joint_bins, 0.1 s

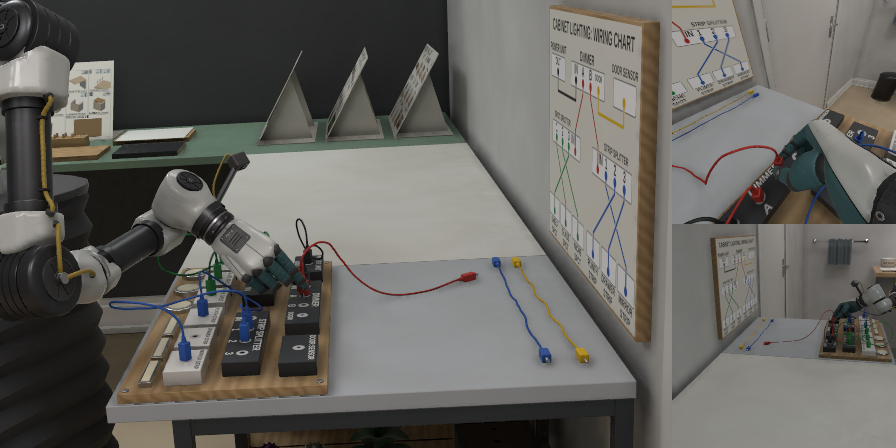R joints -26 13 123 -42 -92 142, 255 -430 898, 56 -37 -74, -55 -83 0, 1, tips 16 37 125, 16 60 127, 7 45 64, -10 42 58, -22 41 52. Torso joints 397. Base. Camera -940 -1238 1363, 82 51 -25, 51 -86 -6

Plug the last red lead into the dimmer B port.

129 127 127 128 128 128 0 128 128 128 128 128 128 128 128 128 128 128 128 128 128 128 128 128 128 128
